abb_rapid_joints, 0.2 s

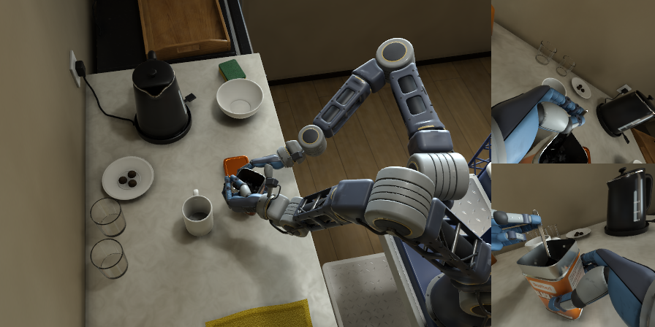R joints 99 83 67 134 -7 -20 -13, 627 -282 53, 53 71 -46, 80 -60 -1, 71, tips 13 -1 105, 18 84 106, 3 81 105, -10 79 102. L joints -21 39 16 117 -7 -45 94, 689 -254 155, 19 -97 -15, -91 -23 35, 0, tips 12 -32 104, 19 -42 106, 6 -42 104, -8 -36 47. Torso joints 577. Camera 769 359 1178, -11 -54 -84, -98 18 1
T_ROB_R: MoveAbsJ [99.3,82.8,67.0,133.7,-6.9,-20.4,-12.9], vmax, fine, tool0;
T_ROB_R: g_MoveTo 70.7;
T_ROB_R: Set_thumb [13.0,-0.7,104.6];
T_ROB_R: Set_index [17.7,84.5,105.8];
T_ROB_R: Set_middle [3.5,80.6,105.2];
T_ROB_R: Set_ring [-10.2,78.7,101.7];
T_ROB_L: MoveAbsJ [-20.7,39.1,15.8,117.0,-7.4,-44.9,94.5], vmax, fine, tool0;
T_ROB_L: g_MoveTo 0.0;
T_ROB_L: Set_thumb [11.5,-32.4,104.0];
T_ROB_L: Set_index [19.1,-42.1,105.5];
T_ROB_L: Set_middle [6.0,-41.7,104.2];
T_ROB_L: Set_ring [-8.2,-35.9,46.8];
Set_torso [577.4];

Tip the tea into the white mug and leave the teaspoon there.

T_ROB_R: MoveAbsJ [99.3,82.8,67.0,133.6,-6.9,-20.5,-12.9], vmax, fine, tool0;
T_ROB_R: g_MoveTo 55.4;
T_ROB_R: Set_thumb [13.4,17.8,104.6];
T_ROB_R: Set_index [17.6,77.5,107.1];
T_ROB_R: Set_middle [3.5,75.7,105.2];
T_ROB_R: Set_ring [-10.2,77.1,102.0];
T_ROB_L: MoveAbsJ [-19.0,40.3,17.6,116.5,-8.6,-42.2,97.4], vmax, fine, tool0;
T_ROB_L: Set_thumb [12.1,-48.5,98.1];
T_ROB_L: Set_index [17.0,-32.7,101.6];
T_ROB_L: Set_middle [4.9,-38.3,102.8];
T_ROB_L: Set_ring [-8.1,-35.5,47.1];
